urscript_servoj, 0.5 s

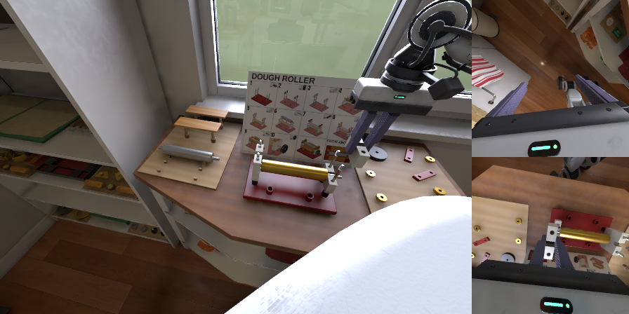R joints 79 103 -61 120 -79 104 60, 279 -474 1054, 0 0 -100, 66 75 0, 21. L joints 139 72 -124 119 108 -95 51, 360 340 1063, 0 0 -100, 13 -99 0, 128. Torso joints 390. Head -30 45. Camera 141 -41 1362, 61 -35 -71, -50 -87 0
servoj([1.3776, 1.8040, -1.0656, 2.0919, -1.3722, 1.8222, 1.0437]) # right
rq_move(212) # right
servoj([2.4191, 1.2639, -2.1590, 2.0846, 1.8859, -1.6588, 0.8913]) # left
rq_move(0) # left
set_torso([0.390])
set_head([-0.5218, 0.7855])

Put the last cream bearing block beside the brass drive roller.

servoj([1.3625, 1.7313, -1.0563, 2.0919, -1.3811, 1.8171, 1.1206]) # right
rq_move(255) # right
servoj([2.4186, 1.2645, -2.1591, 2.0842, 1.8863, -1.6584, 0.8905]) # left
set_head([-0.5196, 0.7852])
